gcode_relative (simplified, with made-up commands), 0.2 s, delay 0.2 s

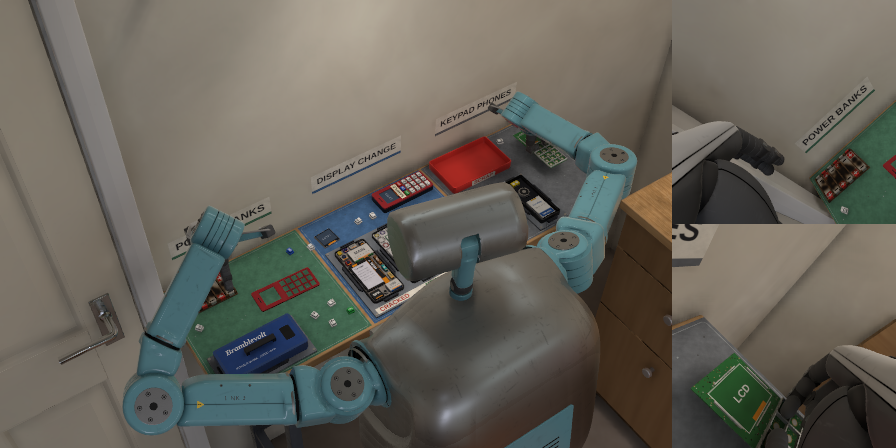R 516 -617 41, 0 -4 -100, 4 -100 4, 6, tips 18 32 106, 18 61 108, 7 44 65. L 413 299 323, 0 0 -100, -100 0 0, 96, tips 15 12 123, 21 -106 124, 4 -106 125. Base. Camera -590 612 1551, 58 -33 -74, -53 -84 -4

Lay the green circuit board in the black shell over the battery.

T1 G91 G1 X-32.8 Y25.4 Z1.3 A0.3 B0.0 C-0.4 S0.0
